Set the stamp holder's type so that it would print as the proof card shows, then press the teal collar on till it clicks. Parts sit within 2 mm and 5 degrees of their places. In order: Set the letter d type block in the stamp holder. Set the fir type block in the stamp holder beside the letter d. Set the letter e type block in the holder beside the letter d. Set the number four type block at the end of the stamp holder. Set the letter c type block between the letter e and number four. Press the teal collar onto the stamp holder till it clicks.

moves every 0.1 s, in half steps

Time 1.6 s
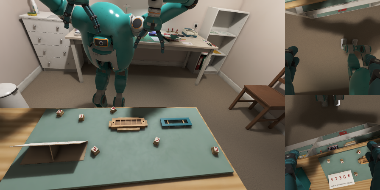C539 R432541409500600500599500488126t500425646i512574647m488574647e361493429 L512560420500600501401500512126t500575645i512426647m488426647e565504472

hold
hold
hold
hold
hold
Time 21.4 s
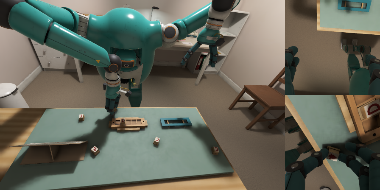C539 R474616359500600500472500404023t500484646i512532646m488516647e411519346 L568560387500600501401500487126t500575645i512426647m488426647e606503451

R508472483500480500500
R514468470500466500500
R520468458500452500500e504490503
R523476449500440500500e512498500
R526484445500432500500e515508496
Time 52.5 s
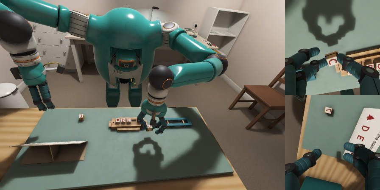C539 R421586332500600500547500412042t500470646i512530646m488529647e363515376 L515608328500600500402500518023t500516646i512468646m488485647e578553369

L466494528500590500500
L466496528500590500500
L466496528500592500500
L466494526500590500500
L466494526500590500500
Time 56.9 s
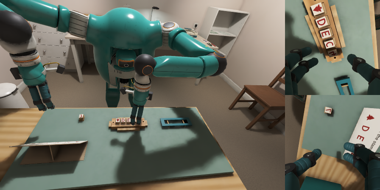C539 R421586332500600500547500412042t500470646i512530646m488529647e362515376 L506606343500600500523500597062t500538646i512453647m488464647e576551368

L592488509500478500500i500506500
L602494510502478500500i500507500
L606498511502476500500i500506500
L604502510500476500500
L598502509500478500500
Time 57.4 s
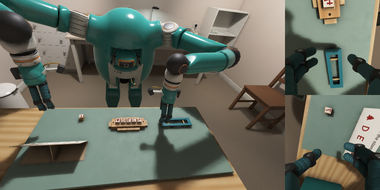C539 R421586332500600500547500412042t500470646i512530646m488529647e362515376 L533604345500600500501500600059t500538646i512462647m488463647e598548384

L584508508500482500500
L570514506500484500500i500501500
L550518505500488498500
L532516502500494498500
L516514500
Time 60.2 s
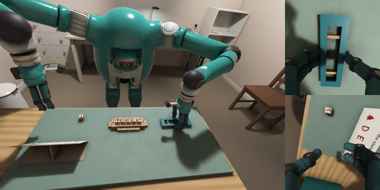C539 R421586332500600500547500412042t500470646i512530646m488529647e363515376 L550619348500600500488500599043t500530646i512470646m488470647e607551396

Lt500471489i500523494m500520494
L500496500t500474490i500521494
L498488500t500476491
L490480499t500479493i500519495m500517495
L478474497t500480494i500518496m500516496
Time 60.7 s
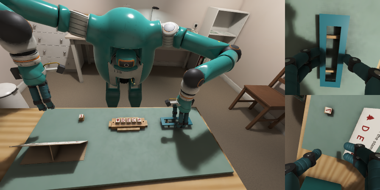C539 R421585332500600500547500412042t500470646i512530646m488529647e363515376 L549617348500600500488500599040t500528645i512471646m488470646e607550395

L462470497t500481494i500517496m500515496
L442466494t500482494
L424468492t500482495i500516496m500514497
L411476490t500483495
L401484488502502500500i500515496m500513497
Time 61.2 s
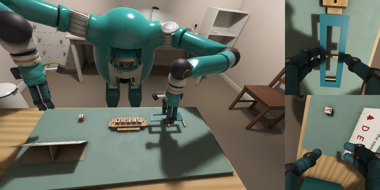C539 R421586332500600500547500412042t500470646i512530646m488529647e363515376 L532608346500600500488500599040t500528645i512471647m488471646e597550384

L395488488
L395494488t500484495
L395500488e413502442
L405506489
L418510491
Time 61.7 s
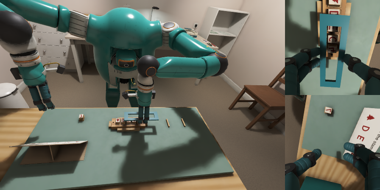C539 R421586332500600500547500412042t500470646i512530646m488529647e363515376 L507607343500600501489499599040t500528645i512471647m488471646e575552367

L434512493
L454514496
L472514498
L488512498
L496508499
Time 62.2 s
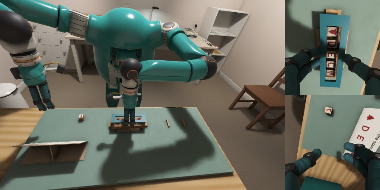C539 R421586332500600500547500412042t500470646i512530646m488529647e363515376 L493611342500600501489499599040t500528645i512471647m488471646e565555363

hold
hold
L500500500498500500500
hold
hold
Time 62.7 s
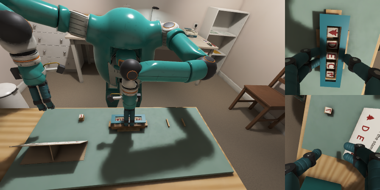C539 R421586332500600500547500412042t500470646i512530646m488529647e363515376 L493612342500600500489500599040t500528645i512471647m488471646e565555363

hold
L502502500500498500500
L502504500
L500506500
hold
L500502500
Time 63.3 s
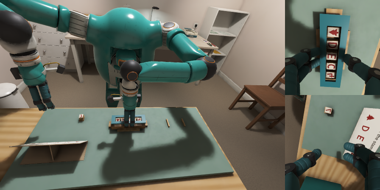C539 R421586332500600500547500412042t500470646i512530646m488529647e363515376 L493612342500600500488500599040t500528645i512471647m488471646e565555363

hold
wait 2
L500502498
L500504498
L500508500
L500508500
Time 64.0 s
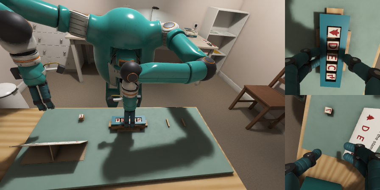C539 R421586332500600500547500412042t500470646i512530646m488529647e363515376 L493614341500600500488500599040t500528645i512471647m488471646e565556363

L500506500
hold
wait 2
L500502500
L498502500500498500500
L498506500
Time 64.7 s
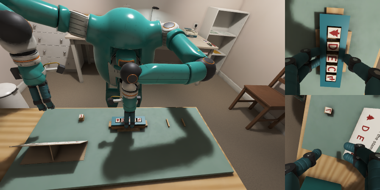C539 R421586332500600500547500412042t500470646i512530646m488529647e363515376 L493614341500600500488500599040t500528645i512471647m488471646e565557363

L500508500
L500508500
L500506500
L500504500
hold
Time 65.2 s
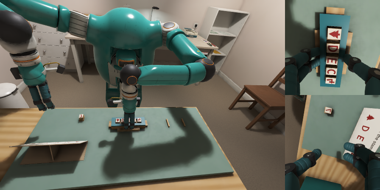C539 R421586332500600500547500412042t500470646i512530646m488529647e363515376 L493616341500600500487500599041t500529645i512471647m488470647e564557364

hold
Lt500492498i500507499m500507499
Lt500501500i500501500m500501500
Lt500501500i500498500m500498500
Lt500502500i500497500m500497500
Lt500503500i500496500m500496500
hold
Lt500503500m500499500
hold
L500496500
L500488500
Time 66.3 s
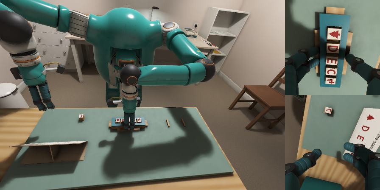C539 R421586332500600500547500412042t500470646i512530646m488529647e363515376 L493616341500600500487500599051t500534645i512466647m488466647e564557364

L500482500
L500480500
L500484500
hold
hold
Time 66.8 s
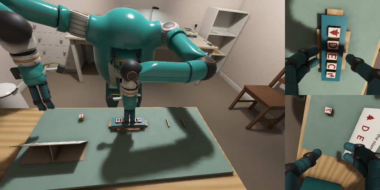C539 R421586332500600500547500412042t500470646i512530646m488529647e363515376 L493612341500600500487500599051t500534645i512466647m488466647e565555363

hold
Lt500492500i500508500m500508500
Lt500488500i500512500m500512500
Lt500495500i500504500m500504500
Lt500491498i500507499m500507499
Lt500497500i500503500m500503500
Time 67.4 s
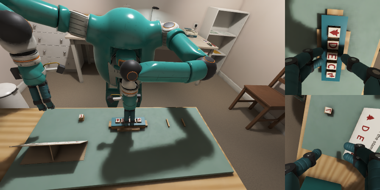C539 R421586332500600500547500412042t500470646i512530646m488529647e363515376 L493612341500600500487500599033t500525645i512475646m488475646e565555363

Lt500491497i500508498m500508498
Lt500480492i500517495m500516495
Lt500497500i500503500m500503500
L500502500t500508503i500495502m500495502
L500508500500502500500t500513505i500492503
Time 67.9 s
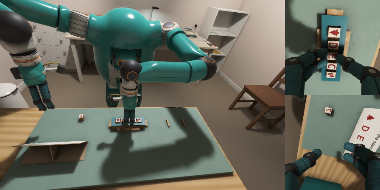C539 R421586332500600500547500412042t500470646i512530646m488529647e363515376 L493612341500600500488500599019t500518644i512482646m488482646e565555363

L500514500
L500516500500502500500
L500522500
L500526500i500498501
L500528500t500503502i500497501m500498501
hold
Lt500504502i500496501
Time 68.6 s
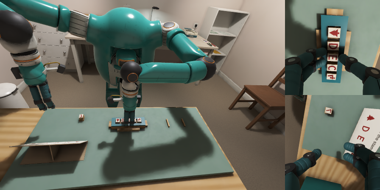C539 R421586332500600500547500412042t500470646i512530646m488529647e363515376 L493613341500600500489500599023t500521644i512481646m488480646e565556363

Lt500504503i500496502
Lm500497502
L500522500t500515503i500485502m500487502
L500514500t500526502i500474501m500476501
L504500501t500530501i500472500m500473500
L510480501t500515499i500474500m500475500
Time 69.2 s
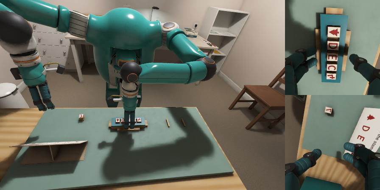C539 R421586332500600500547500412042t500470646i512530646m488529647e362515376 L493613341500600500489500599070t500545646i512458647m488458647e565556363

L520454505t500499499i500496500m500495500
L535440511t500493499i500506500m500506500
L552438517t500494500i500509500
L568436519i500506500m500506500
L578442523502500500500
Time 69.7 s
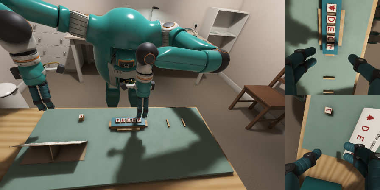C539 R421585332500600500547500412042t500470646i512530646m488529647e362515376 L507597345500600499489501599061t500539646i512461647m488461647e576548367

L580446523t500499500i500502500
L574454522
L562462519
L544472514
L529482508
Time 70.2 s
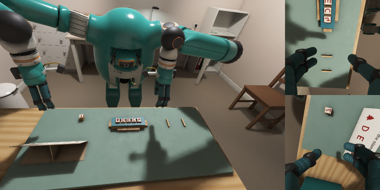C539 R421585332500600500547500412042t500470646i512530646m488529647e362515376 L523586350500600500489500599060t500539646i512462647m488462647e591541378

L516492504
L506498501
hold
hold
hold
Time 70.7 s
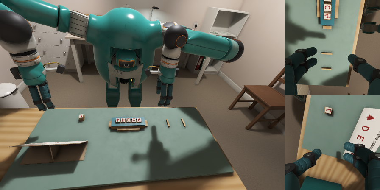C539 R421585332500600500547500412042t500470646i512530646m488529647e362515376 L525585350500600500489500599060t500539646i512462647m488462647e593540379

hold
hold
hold
hold
hold
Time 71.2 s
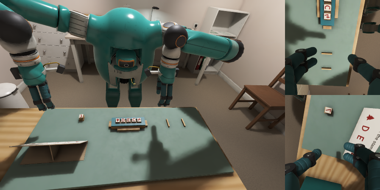C539 R421585332500600500547500412042t500470646i512530646m488529647e363515376 L525585350500600500489500599060t500539646i512462647m488462647e593540379

done
